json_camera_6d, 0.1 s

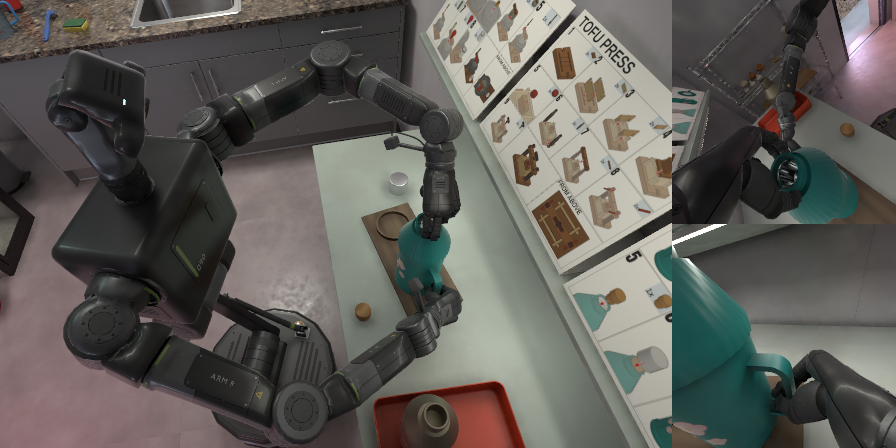R 254 169 1029, -7 -16 98, 98 -18 4, 0, tips 14 40 124, 24 48 125, 6 49 125, -10 41 61, -22 40 55. L 210 -3 912, 7 57 82, 4 -82 57, 47, tips 15 -15 124, 24 -77 125, 6 -78 125, -10 -43 56, -22 -41 51. Base. Camera 1849, -7 -57 -82
{"right": {"position": [0.254, 0.169, 1.029], "rotation": [-0.170, -0.970, -0.171, 0.983, -0.180, 0.044], "gripper": 0.000, "thumb": [0.014, 0.040, 0.124], "index": [0.024, 0.048, 0.125], "middle": [0.006, 0.049, 0.125], "ring": [-0.010, 0.041, 0.061], "little": [-0.022, 0.040, 0.055]}, "left": {"position": [0.210, -0.003, 0.912], "rotation": [-0.996, 0.007, 0.084, 0.042, -0.820, 0.570], "gripper": 0.047, "thumb": [0.015, -0.015, 0.124], "index": [0.024, -0.077, 0.125], "middle": [0.006, -0.078, 0.125], "ring": [-0.010, -0.043, 0.056], "little": [-0.022, -0.041, 0.051]}, "base": [0.000, 0.000, 0.000]}

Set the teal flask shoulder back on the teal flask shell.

{"right": {"position": [0.254, 0.169, 1.029], "rotation": [-0.170, -0.970, -0.172, 0.983, -0.180, 0.045], "gripper": 0.000, "thumb": [0.014, 0.044, 0.122], "index": [0.024, 0.047, 0.125], "middle": [0.006, 0.046, 0.125], "ring": [-0.010, 0.042, 0.061], "little": [-0.021, 0.041, 0.055]}, "left": {"position": [0.210, -0.002, 0.913], "rotation": [-0.850, -0.396, 0.347, 0.522, -0.716, 0.464], "gripper": 0.033, "thumb": [0.017, -0.054, 0.112], "index": [0.022, -0.057, 0.121], "middle": [0.006, -0.059, 0.119], "ring": [-0.011, -0.043, 0.056], "little": [-0.022, -0.041, 0.051]}, "base": [0.000, 0.000, 0.000]}
